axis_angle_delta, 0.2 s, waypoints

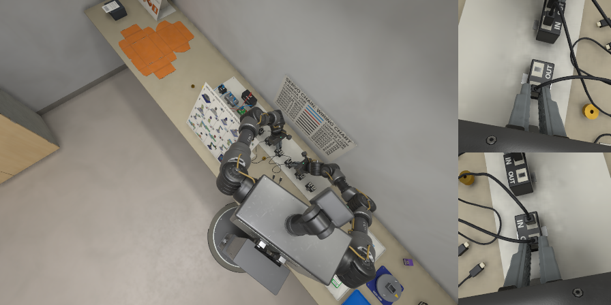R 517 37 849, 12 46 -88, 97 -25 0, 12. L 555 180 851, -12 -46 -88, -97 26 0, 12. Base. Camera -126 196 2284, 30 15 -94, 59 -80 6

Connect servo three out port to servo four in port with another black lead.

right position: -0.1 0.0 -0.1; rotation: 0.45 0.18 0.88 0.1; gripper: 2.3
left position: 0.0 0.0 0.0; rotation: 0.05 -0.93 0.36 0.1; gripper: 2.3
base: 0.0 0.0 0.0
